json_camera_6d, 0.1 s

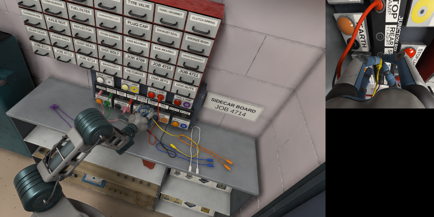R -73 15 1124, 46 -50 73, 75 -23 -62, 6, tips 0 -11 157, 21 0 158, 0 14 158, -46 0 164. Base. Camera 1644, 14 -70 -70
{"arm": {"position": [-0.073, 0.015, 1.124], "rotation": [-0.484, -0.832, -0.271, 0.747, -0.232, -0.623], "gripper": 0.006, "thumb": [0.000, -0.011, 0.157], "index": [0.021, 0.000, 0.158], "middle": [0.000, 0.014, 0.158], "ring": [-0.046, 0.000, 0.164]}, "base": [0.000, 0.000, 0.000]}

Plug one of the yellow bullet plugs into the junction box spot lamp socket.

{"arm": {"position": [-0.072, 0.011, 1.127], "rotation": [-0.483, -0.833, -0.271, 0.748, -0.231, -0.622], "gripper": 0.000, "thumb": [0.000, 0.018, 0.137], "index": [0.020, 0.000, 0.157], "middle": [0.000, -0.031, 0.118], "ring": [-0.046, 0.000, 0.164]}, "base": [0.000, 0.000, 0.000]}
